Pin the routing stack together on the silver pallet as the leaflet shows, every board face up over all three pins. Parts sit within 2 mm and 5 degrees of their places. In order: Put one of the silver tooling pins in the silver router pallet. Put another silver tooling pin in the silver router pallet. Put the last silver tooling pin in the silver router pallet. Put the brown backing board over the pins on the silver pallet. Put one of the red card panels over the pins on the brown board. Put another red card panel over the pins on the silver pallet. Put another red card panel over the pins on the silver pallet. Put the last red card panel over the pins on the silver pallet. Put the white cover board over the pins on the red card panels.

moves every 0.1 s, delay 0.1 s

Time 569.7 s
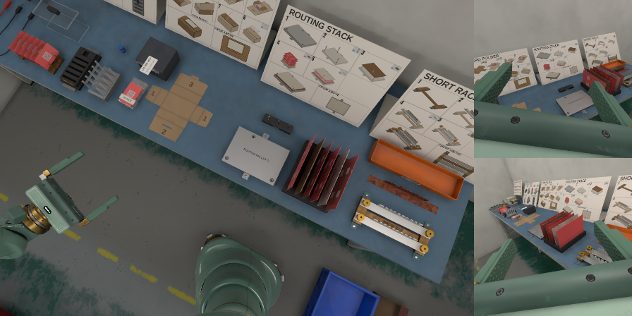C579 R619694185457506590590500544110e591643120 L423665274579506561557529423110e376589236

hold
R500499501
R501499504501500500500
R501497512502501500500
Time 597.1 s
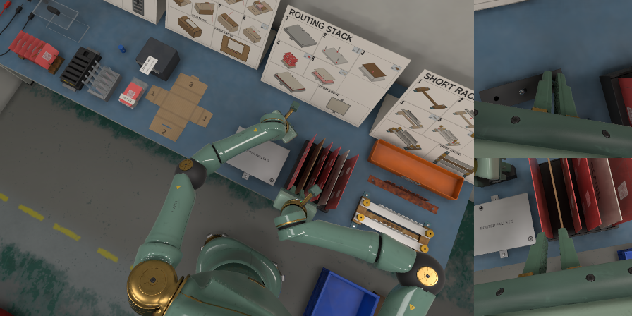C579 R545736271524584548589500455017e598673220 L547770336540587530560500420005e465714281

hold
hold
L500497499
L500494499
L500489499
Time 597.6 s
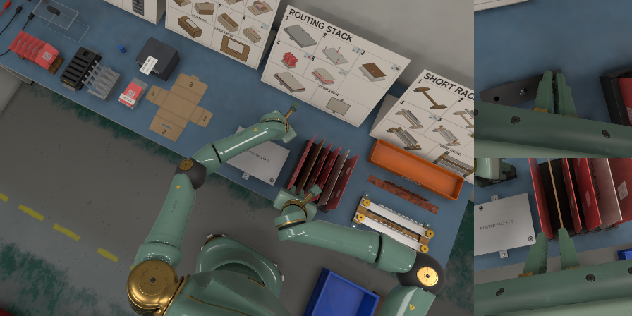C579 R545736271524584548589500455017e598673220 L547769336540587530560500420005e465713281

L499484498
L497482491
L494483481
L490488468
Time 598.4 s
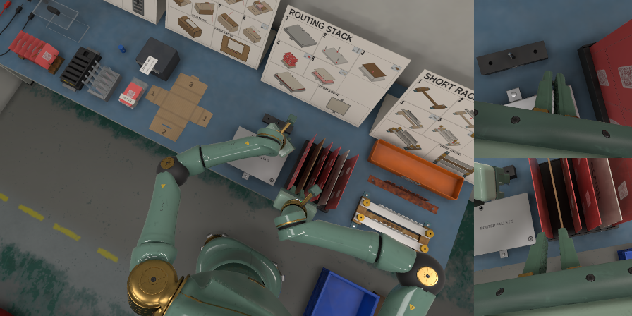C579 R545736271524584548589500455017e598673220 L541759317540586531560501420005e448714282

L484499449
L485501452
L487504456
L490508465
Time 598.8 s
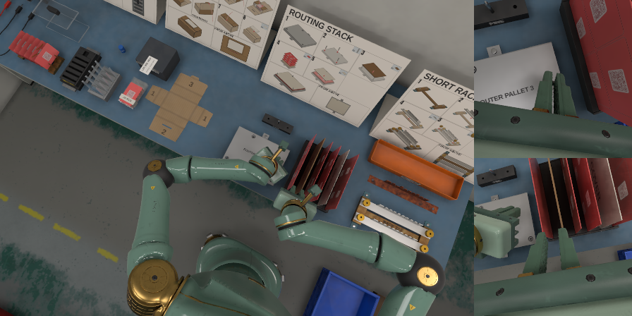C579 R545736271524584548589500455017e598673220 L535759297540586531560500420005e440717280

L493512474
L495512484
L497508491
L499504496
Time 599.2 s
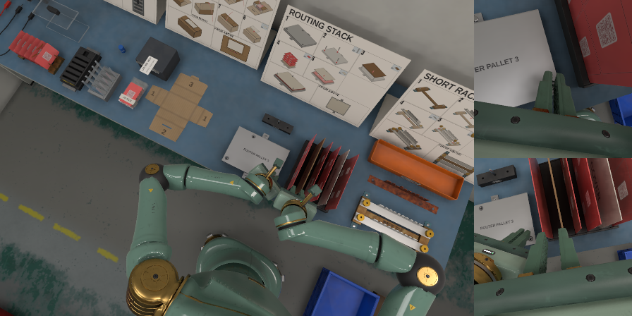C579 R545736271524584548589500455017e598673220 L532764287540587530560500420005e438719278

hold
hold
hold
L499500499
hold
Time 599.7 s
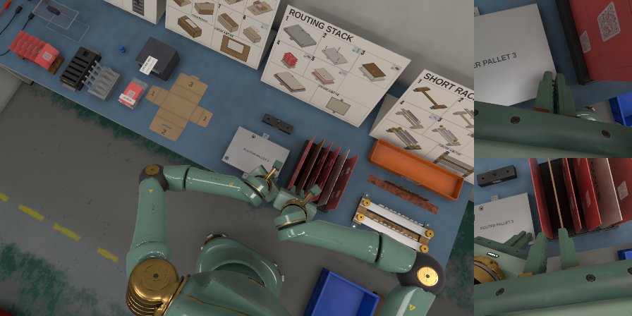C579 R545736271524584548589500455017e598673220 L532764287540587530560500420005e438720277

L499502498
L500503498
L500504498
L500504499
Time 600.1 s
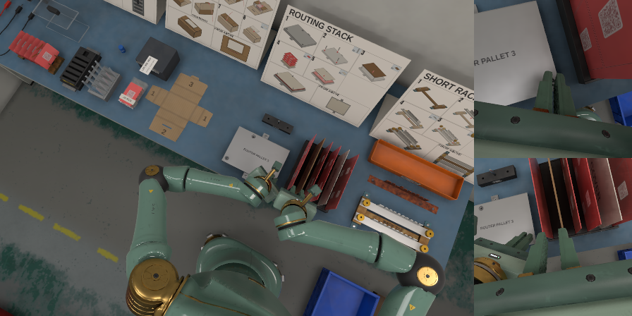C579 R545736271524584548589500455017e598673220 L532766286540587530560500420005e438720277

L499505499
L499505500
L500505500
L500506499
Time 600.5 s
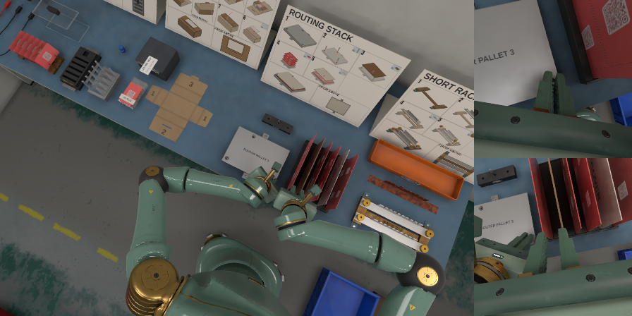C579 R545736271524584548589500455017e598673220 L532768286540587530560500420005e438721276

L500504499
L500503499
hold
hold
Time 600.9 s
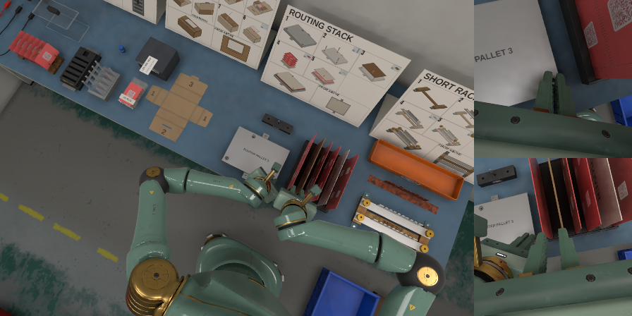C579 R545736271524584548589500455017e598673220 L532769286540587530560500420005e438722276

hold
L500499499500500500520
hold
hold
hold
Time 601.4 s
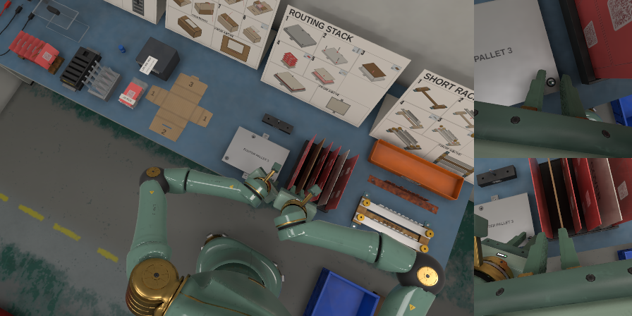C579 R545736271524584548589500455017e598673220 L532769286540587530560500420025e438722276

L499497500
L498492499
L498486502
L499482507500498500500
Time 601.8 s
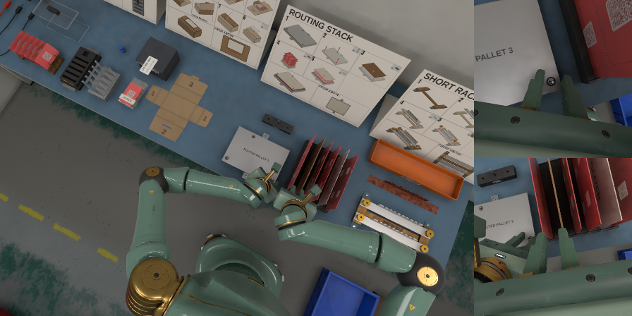C579 R545736271524584548589500455017e598673220 L531767286540587530560500420025e437720277

L500482517500495500500
L501486531500492499500
L503492542500490499500
L504496550501489499500
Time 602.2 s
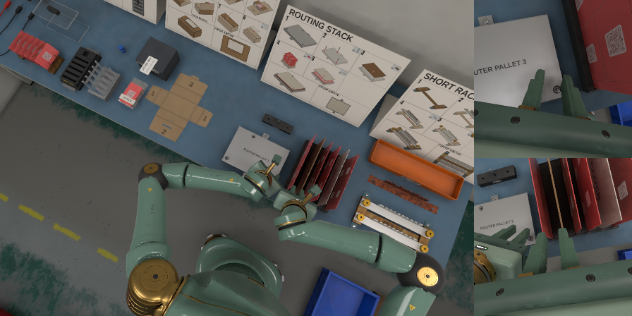C579 R545736271524584548589500455017e598673220 L532761296538586533566500425025e439717279

L505498553502488500500
L505498554502487499500
L504498553501488499500
L504500550501489499500
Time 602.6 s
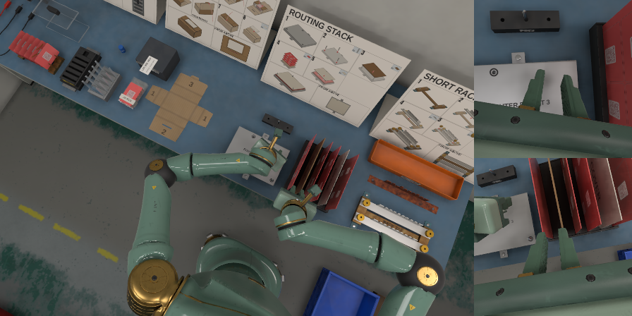C579 R545736271524584548589500455017e598673220 L534760318532586541578500438025e446714281

L504503543502491499500
L503508533502493500500
L501510523501496500500
L501509513
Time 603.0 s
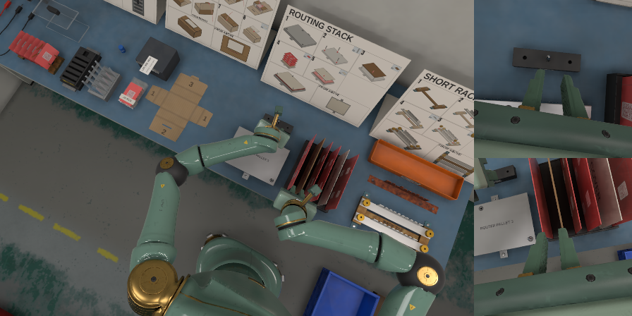C579 R545736271524584548589500455017e598673220 L535763334527585545585500448025e454714282

L501505506
L500502501
hold
hold
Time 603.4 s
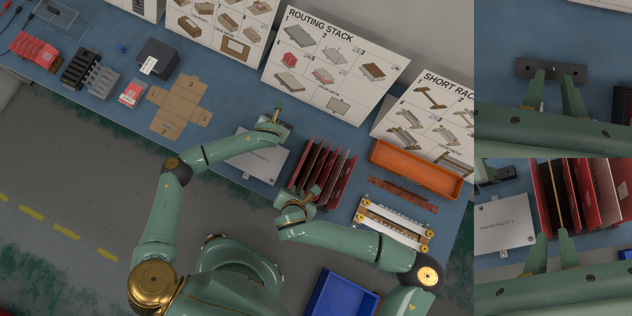C579 R545736271524584548589500455017e598673220 L536765337527585545585500448025e455714282

hold
L501501501
L502503503
L503506506
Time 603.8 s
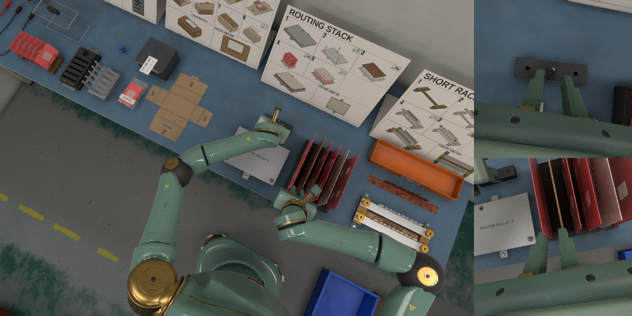C579 R545736271524584548589500455017e598673220 L536766337527585545585500448025e455714282

L504507507
L505507507
L503506506
L502504504
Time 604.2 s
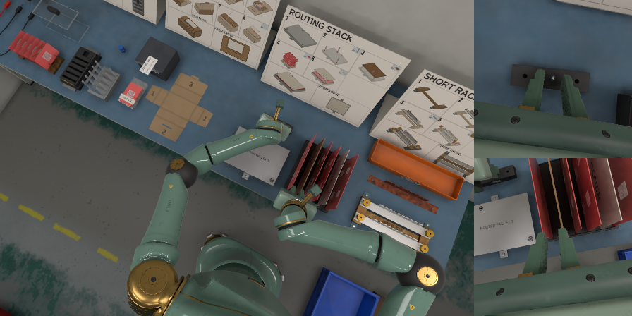C579 R545736271524584548589500455017e598673220 L538769340527585545585500448025e459714281

L501502502
hold
L500500500
L500500500500500500475
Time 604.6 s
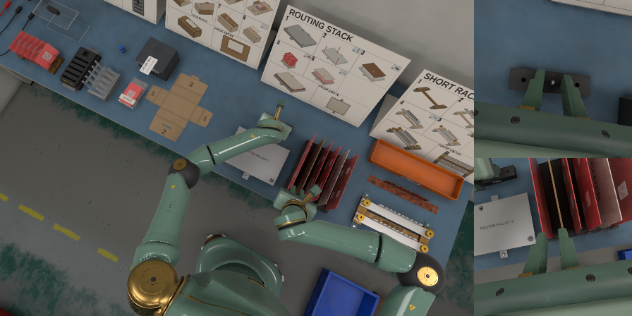C579 R545736271524584548589500455017e598673220 L538769341527585545585500448025e460715281

hold
hold
hold
hold
